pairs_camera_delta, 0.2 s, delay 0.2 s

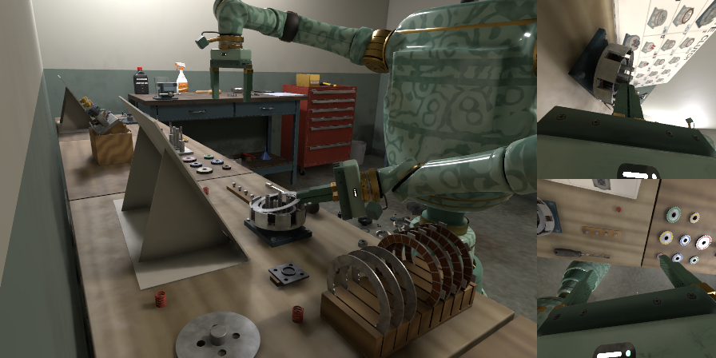R -104 -229 953, -3 95 31, -78 -22 59, 110. L 71 38 725, -96 17 21, -22 -94 -26, 1. Base. Camera 342, 2 -95 -31

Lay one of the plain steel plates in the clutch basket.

R: position x=+0 y=+0 z=+0 rotation rx=+0.0 ry=-0.1 rz=+0.0 | L: position x=+0 y=+3 z=+1 rotation rx=+0.0 ry=+0.0 rz=+0.1 grip=-1 | base forward=+0 left=+0 turn_left=+0.0
